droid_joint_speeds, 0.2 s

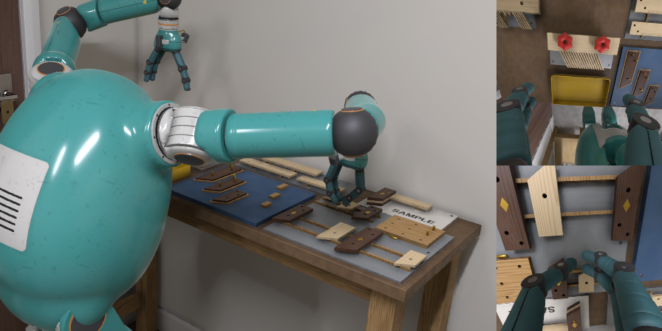R joints 77 98 -54 107 103 -84 -58, 442 -395 50, -3 7 -100, 2 100 7, 6, tips 0 -12 145, 12 11 147, -12 11 147. L joints 122 74 -66 106 -65 106 -25, 439 198 237, 0 0 -100, 0 -100 0, 126, tips 0 75 145, 12 -74 147, -12 -74 147. Torso joints 417. Base. Camera -848 -1065 640, 75 56 -34, 61 -79 5

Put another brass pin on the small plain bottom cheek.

[-0.14, 0.08, 0.01, -0.66, 0.07, -0.01, -0.75, 0.94, 0.000, 0.000, 0.000, 0.000, 0.005, 0.001, 0.000, 0.000, 0.000, 0.00, 0.00, 0.00, 0.00, 0.00, 0.00, 0.00, 0.00, 0.000, 0.000, 0.000, 0.000, 0.000, 0.000, 0.000, 0.000, 0.000, 0.000, 0.000, 0.000, 0.00]
